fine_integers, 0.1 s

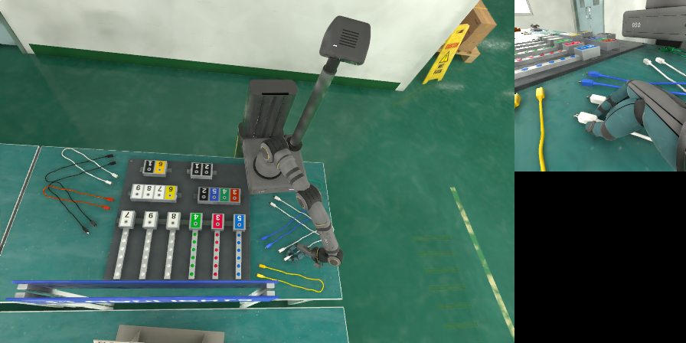R 480 60 -1, 27 -68 -68, -93 -37 0, 3, tips 14 27 105, 13 50 106, 5 37 63. Base. Camera 705 -339 1366, -44 20 -88, 14 98 15
48047,5952,-95,20957,-14227,9131,335,1355,2747,10481,1327,5020,10600,523,3664,6252,0,0,0

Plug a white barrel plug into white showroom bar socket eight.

47909,6238,12,20979,-14234,9116,0,1407,4358,9881,1578,3449,9899,523,3662,5954,-1,1,0
